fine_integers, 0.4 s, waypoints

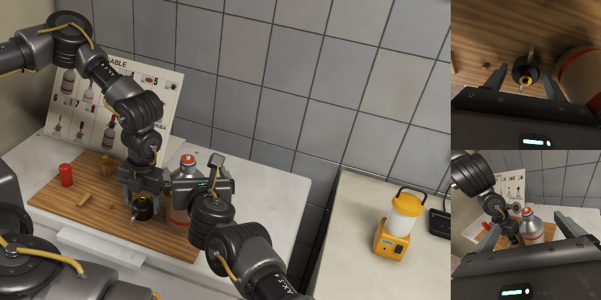R 504 -105 258, 56 78 -26, 81 -58 0, 110. L 494 66 48, 0 0 -100, 41 -91 0, 72. Base. Camera -7 -607 842, 62 52 -58, 69 -72 10
50413,-10515,25763,-18970,-9688,-14526,11000,49442,6552,4778,-30730,-6518,-54,7238,0,0,0

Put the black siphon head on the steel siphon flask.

50419,-10511,25753,-19045,-9725,-14605,11000,49426,6549,4775,-30754,-6472,-91,4538,-3,0,-6
